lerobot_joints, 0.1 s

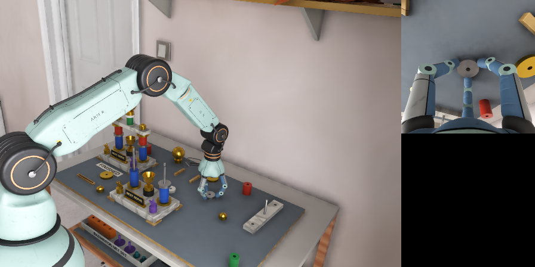R joints 13 51 79 2 42 -14, 563 -133 27, 0 0 -100, 100 -1 0, 40, tips 0 -27 147, 24 14 147, -25 14 147. Torso joints 278. Base. Camera -351 -727 754, 74 53 -41, 60 -80 6
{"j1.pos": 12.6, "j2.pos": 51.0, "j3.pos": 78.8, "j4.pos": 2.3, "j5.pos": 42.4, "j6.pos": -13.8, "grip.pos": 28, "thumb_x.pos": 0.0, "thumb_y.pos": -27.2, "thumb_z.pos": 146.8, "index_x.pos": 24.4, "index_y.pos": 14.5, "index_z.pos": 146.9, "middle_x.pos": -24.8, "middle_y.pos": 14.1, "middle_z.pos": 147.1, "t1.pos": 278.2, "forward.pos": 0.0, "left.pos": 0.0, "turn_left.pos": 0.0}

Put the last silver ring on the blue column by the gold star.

{"j1.pos": 12.6, "j2.pos": 50.5, "j3.pos": 79.0, "j4.pos": 2.4, "j5.pos": 43.0, "j6.pos": -13.9, "grip.pos": 17, "thumb_x.pos": 0.0, "thumb_y.pos": -19.9, "thumb_z.pos": 144.3, "index_x.pos": 17.3, "index_y.pos": 9.5, "index_z.pos": 143.9, "middle_x.pos": -17.8, "middle_y.pos": 10.1, "middle_z.pos": 144.1, "t1.pos": 278.1, "forward.pos": 0.0, "left.pos": 0.1, "turn_left.pos": 0.0}
